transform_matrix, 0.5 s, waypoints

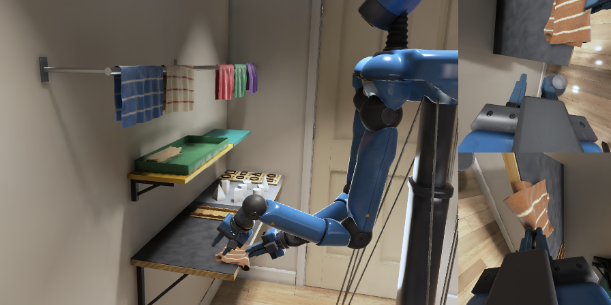R 473 61 777, 88 -2 -47, 47 -1 88, 11. L 533 256 879, 54 -32 -78, -82 1 -57, 33. Base. Camera 213 1439 1468, 24 -95 -22, -97 -25 2
right matrix: 0.018 0.472 0.882 0.473 1.000 -0.008 -0.016 0.061 0.000 0.882 -0.472 0.777; gripper: 0.011
left matrix: -0.197 -0.820 0.538 0.533 -0.946 0.015 -0.324 0.256 0.258 -0.572 -0.778 0.879; gripper: 0.033
base: 0.000 0.000 0.000

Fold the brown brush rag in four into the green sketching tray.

right matrix: 0.023 0.530 0.848 0.486 1.000 -0.016 -0.017 0.059 0.005 0.848 -0.530 0.807; gripper: 0.000
